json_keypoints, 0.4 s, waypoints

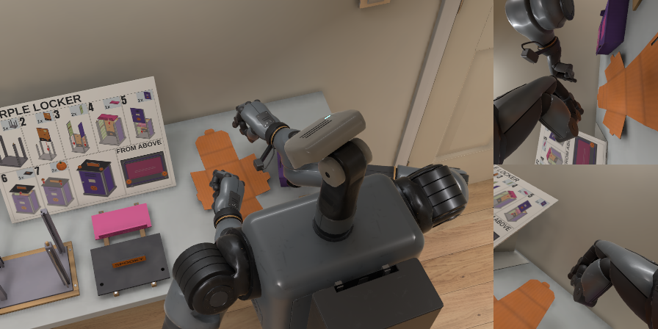R 583 -18 124, 55 24 -80, 79 16 59, 0, tips 24 43 81, 23 47 124, 6 44 75, -13 40 67. L 443 92 96, 78 30 -55, -56 71 -42, 0, tips 24 -43 81, 23 -47 124, 6 -44 75, -13 -41 67. Camera -444 333 1526, 53 -19 -83, -35 -94 0
{"right": {"points": [517.2, -47.4, 220.3, 574.9, -19.9, 118.2, 590.8, -16.7, 130.0], "thumb": [24.2, 43.0, 80.8], "index": [23.5, 46.8, 123.6], "middle": [5.6, 43.8, 75.4], "ring": [-13.1, 40.2, 66.5]}, "left": {"points": [348.9, 56.0, 162.2, 436.9, 98.7, 91.9, 448.2, 84.5, 100.3], "thumb": [24.4, -43.1, 80.8], "index": [23.5, -46.9, 123.7], "middle": [5.6, -43.9, 74.9], "ring": [-13.1, -40.6, 66.7]}}

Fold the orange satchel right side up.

{"right": {"points": [525.5, -14.0, 187.9, 577.5, -0.3, 80.2, 593.5, 5.8, 90.6], "thumb": [24.2, 44.1, 80.0], "index": [23.5, 47.8, 123.6], "middle": [5.6, 43.7, 75.3], "ring": [-13.0, 40.2, 66.4]}, "left": {"points": [357.4, 80.1, 169.4, 422.5, 87.6, 68.3, 436.1, 76.9, 78.3], "thumb": [24.5, -43.2, 80.0], "index": [23.6, -48.2, 123.8], "middle": [5.6, -43.8, 75.1], "ring": [-13.4, -40.6, 66.6]}}
